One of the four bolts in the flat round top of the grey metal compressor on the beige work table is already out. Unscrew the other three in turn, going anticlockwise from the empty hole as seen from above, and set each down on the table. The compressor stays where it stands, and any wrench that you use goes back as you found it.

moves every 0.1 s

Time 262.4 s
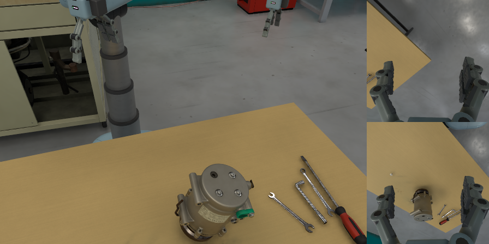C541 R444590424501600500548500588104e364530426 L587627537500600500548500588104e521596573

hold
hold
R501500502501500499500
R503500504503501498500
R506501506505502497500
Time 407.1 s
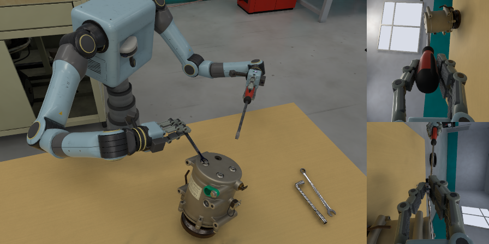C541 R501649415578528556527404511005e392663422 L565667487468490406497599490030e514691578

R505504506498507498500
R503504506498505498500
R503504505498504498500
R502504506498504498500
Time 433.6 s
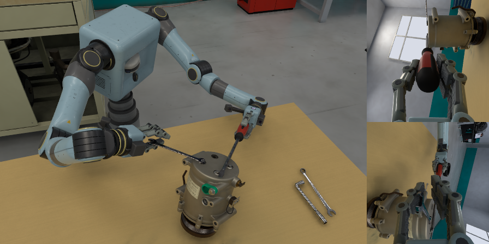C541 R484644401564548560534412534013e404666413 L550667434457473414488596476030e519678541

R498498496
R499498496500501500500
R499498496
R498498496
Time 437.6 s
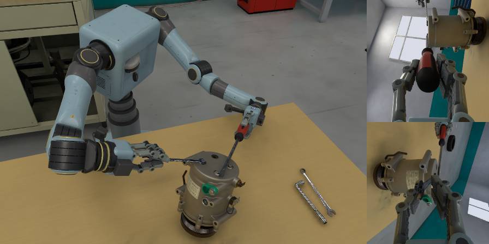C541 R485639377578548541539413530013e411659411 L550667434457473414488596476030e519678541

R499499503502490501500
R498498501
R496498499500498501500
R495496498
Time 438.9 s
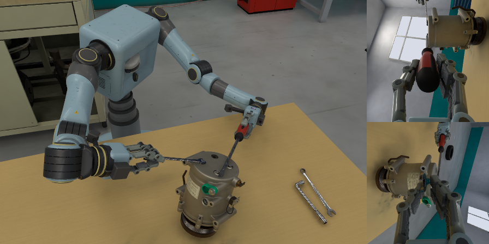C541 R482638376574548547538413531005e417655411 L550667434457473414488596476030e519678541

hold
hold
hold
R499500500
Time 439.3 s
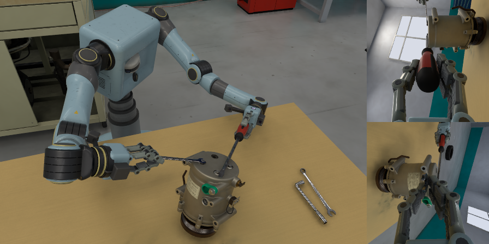C541 R482638376574548547537412531004e417655411 L550667434457473414488596476030e519678541

hold
hold
hold
R499500503500501499500
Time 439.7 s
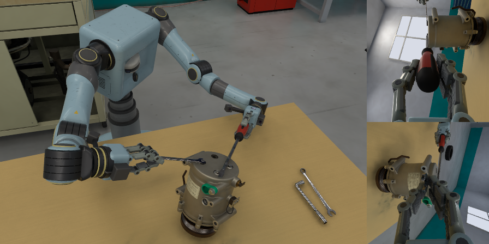C541 R482638376574548547537412531004e417655411 L550667434457473414488596476030e519678541

R498500506501501498500
R497501510501501498500
R497502513501500498500
R498503516500500497500
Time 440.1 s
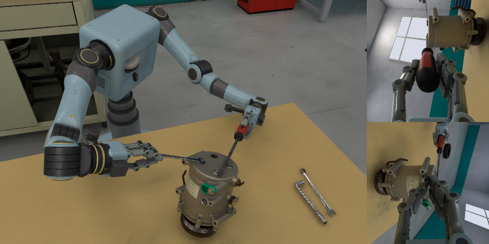C541 R481639380576545546535411529004e410659411 L550667434457473414488596476030e519677541

R498503518501499497500
R499503518501499497500
R499502516
R500501510501499499500
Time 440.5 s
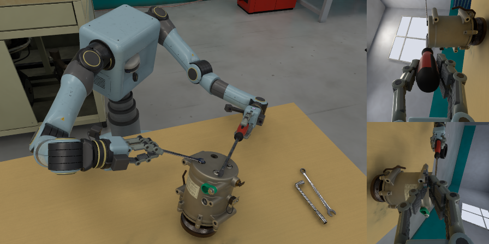C541 R481640386578542547532410529004e399661413 L550667434457473414488596476030e519677541

hold
L500499500500499500500
hold
hold
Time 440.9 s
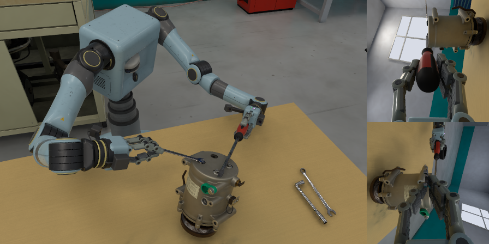C541 R481640386577542547531409528003e398662413 L549667434457473414488596476030e519678541

hold
R500500504501500499500
R500501508501499498500
R501503512501499498500
R502503515501498498500
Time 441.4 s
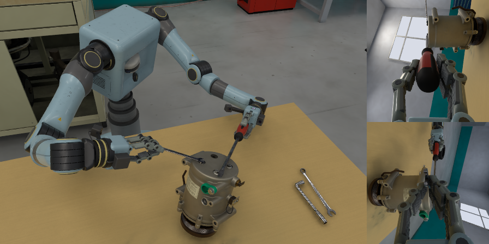C541 R482641388578540548530409528004e395661413 L549667434457473414488596476030e519678541

R504504516502498498500
R504504515502497499500
R504503513502497499500
R504502512502497498500
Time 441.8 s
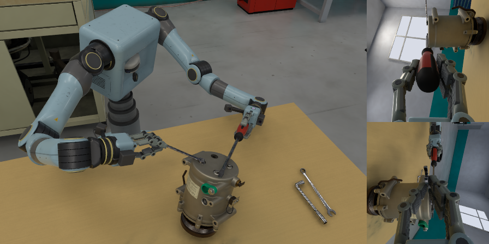C541 R484643394577537551528407526004e391661414 L550667434457473414488596476030e519678541

R503501508
hold
hold
hold
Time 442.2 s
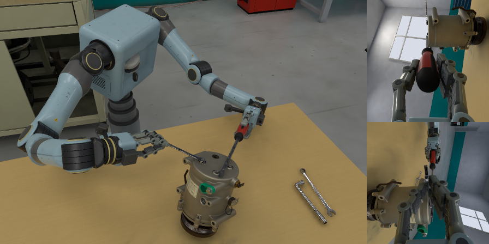C541 R484644396577536553526407525004e390662414 L550667434457473414488596476030e519678541

R501499503500499500510
R502498504500499500507
R503498506500498500500
R502498507500498500500
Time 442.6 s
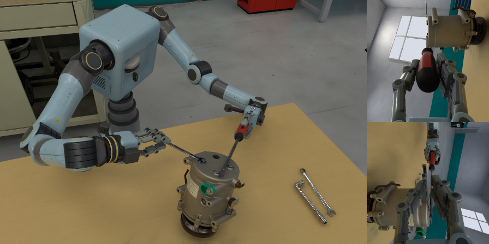C541 R485643397576536554526407525013e392663414 L550667434458473413488596476030e519678541

R500499508500496501500
R497499508501495501500
R494499507501494501500
R492499508501494501500
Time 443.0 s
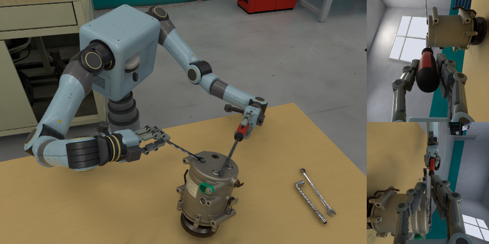C541 R484643400572536559525407526013e394664414 L549667434457473414488596476030e519678541

R491498508501494501500
R492499507501495501500
R495499504501497501500
hold
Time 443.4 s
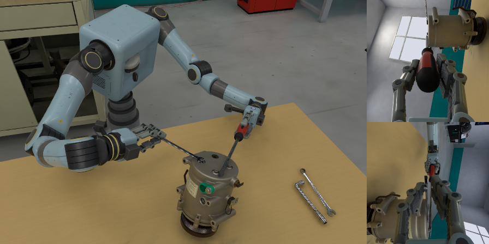C541 R482643402568536564525407527013e395664414 L549667434457473414488596476030e519678541

R499499501
hold
hold
R501500503
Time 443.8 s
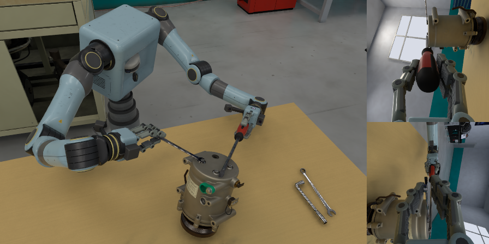C541 R481643402568536564525407526013e395664414 L550667434458473413488596476030e519678541

R502500505
R501501507500499500500
R500501507500498500500
R500501505
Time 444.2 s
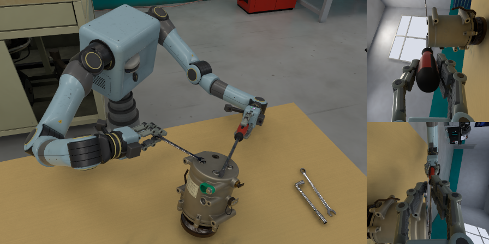C541 R482644405567536565525407527013e394664414 L550667434458473414488596476030e519678541

R500500502500499500487
R500500501
R499501500
R499502500
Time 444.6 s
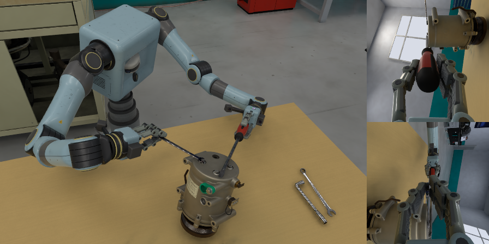C541 R482644405566537565525407527006e394665414 L550667434458473414488596476030e519678541

R499502500
hold
hold
R499499501500500500500
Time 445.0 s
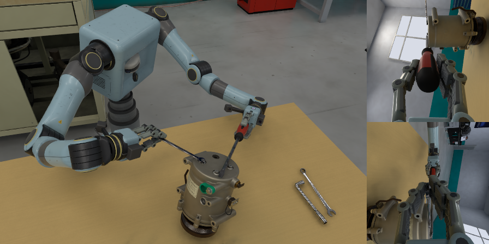C541 R482645404567536565525407527005e394665414 L550667434458473414488596476030e519678541

hold
hold
hold
R498498497500501499500
R495496493500502499500
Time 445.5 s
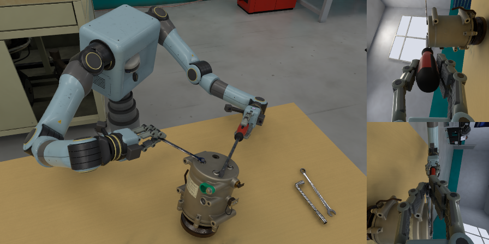C541 R482645404567536565525407526005e393664414 L550667434457473414488596476030e519678541

R492494487500503499500
R491493483501504499500
R491493480501504499500
R492493479501505499500
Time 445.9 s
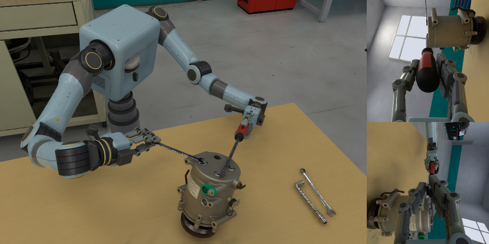C541 R478642397570534562525406524005e392662414 L550667434458473413488596476030e519679541

R493493479500505499500 L499499501499501500500
R495493481500505500500
R497494485500504500500 L499498501
R499496490
